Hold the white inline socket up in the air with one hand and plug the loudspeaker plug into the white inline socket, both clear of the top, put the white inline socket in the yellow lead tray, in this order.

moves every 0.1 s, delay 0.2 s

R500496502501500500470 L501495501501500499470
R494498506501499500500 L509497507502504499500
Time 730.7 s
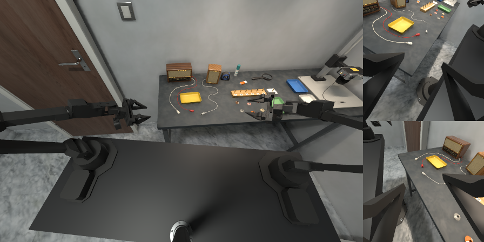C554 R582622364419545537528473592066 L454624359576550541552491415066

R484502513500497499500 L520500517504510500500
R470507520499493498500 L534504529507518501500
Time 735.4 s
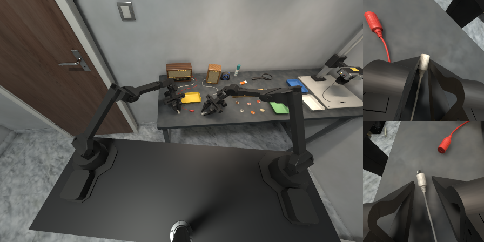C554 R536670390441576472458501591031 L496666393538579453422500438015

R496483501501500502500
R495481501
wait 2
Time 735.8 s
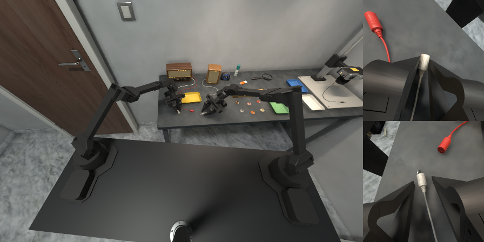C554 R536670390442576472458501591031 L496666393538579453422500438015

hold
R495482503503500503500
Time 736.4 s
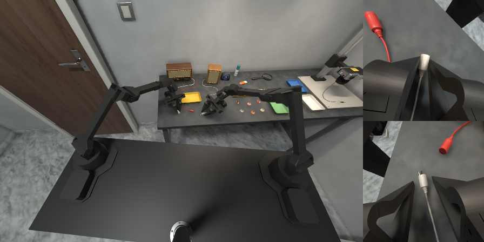C554 R536670389441576471458503591031 L496666393538579453422500438015

R494481503
hold
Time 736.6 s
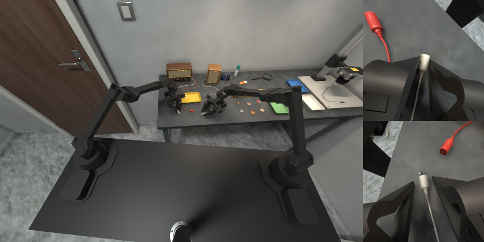C554 R536670389441576471458503591031 L496666393538579453422500438015

R495481504504500503468
hold
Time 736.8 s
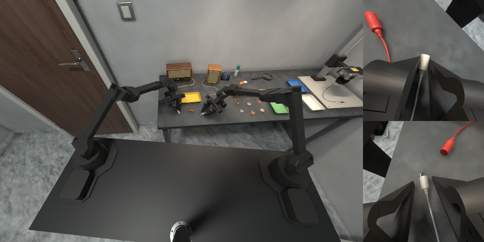C554 R535670389442576470458503591031 L496666393538579453422500438015

hold
hold
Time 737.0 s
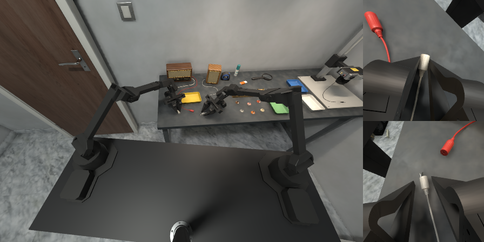C554 R535670389441575470458502591015 L496666393538579453422500438015

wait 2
R495463506501503503500 L504471503503498499500
R494446506496506505500 L506453502505494501500
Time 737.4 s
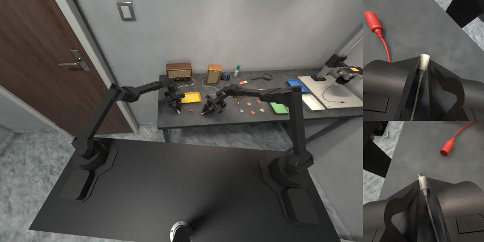C554 R535670389441575471458502591013 L496666393538579453422500438015

R490436503482513506500 L509436501507483506500
R486437500469518508500 L514424498511474510500
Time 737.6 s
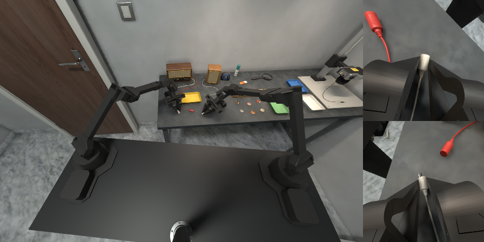C554 R535668388441575470459504591013 L496666393538580453423499437015

R482444498459521508500 L518428494512466511500
R478451495456519509500 L520436489513463509500
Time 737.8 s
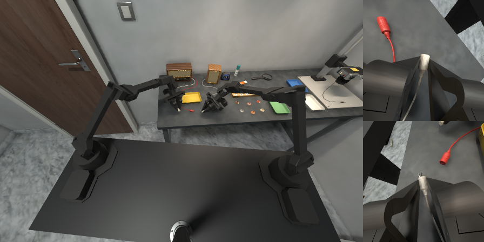C554 R534661388437570466466515593013 L496658393537583458430496429015

R474463492456515508500 L522444486512463505500
R472469491460511507500 L522451487511465501500
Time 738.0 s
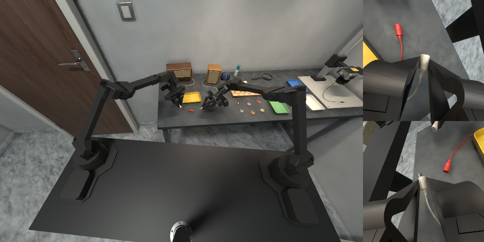C554 R531653387430559459477536590013 L499650392537588470447493416015

R473474492467507506500 L521457489510472498500
R476478494476504505500 L517464491508479496500
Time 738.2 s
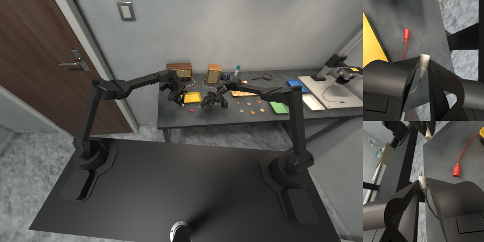C554 R528648385425545452484558580013 L502644390537591482467495406015

R483483496486501505500 L512470495506488496500
L506475498505494496500
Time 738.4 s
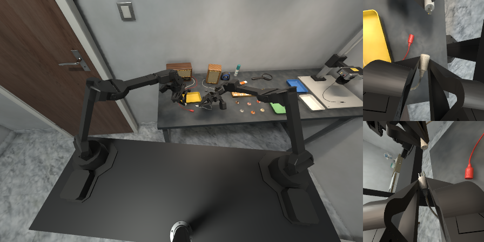C554 R524646384422535448487573568013 L506640388539592492483499402015

R495489502499500503500
hold
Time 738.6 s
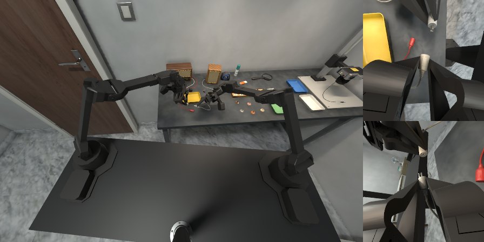C554 R522645382421529445486578561013 L507639386539592496489500401015

hold
R498481500499501500500 L503473499509499494500
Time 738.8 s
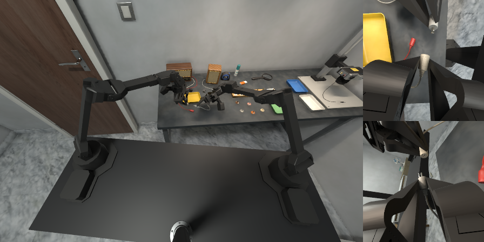C554 R522644382421528445486578561013 L507639387539592497490501401015

R498472497495501499500 L504468497516498491500
R495472495490501496500 L508465495524498486500
R491473495487501495500 L512465493528500483500
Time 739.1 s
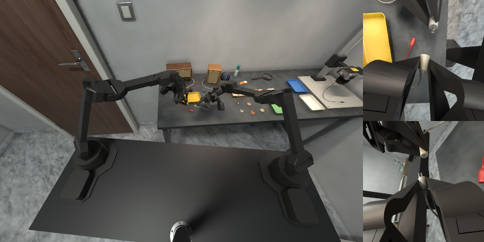C554 R521644382421528445486579560013 L507639387539592498490502400015

R489477496489501496500 L513470494525501484500
R488479498493500498500 L510475496520501487500
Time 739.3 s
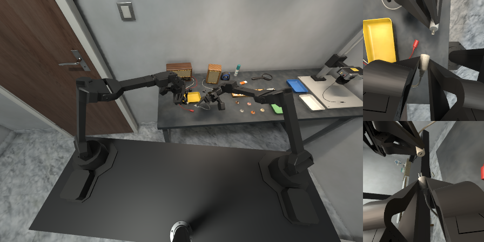C554 R522643382422527444490583555013 L507636386543590508492512401015

R491483500497500500500 L506478499
hold
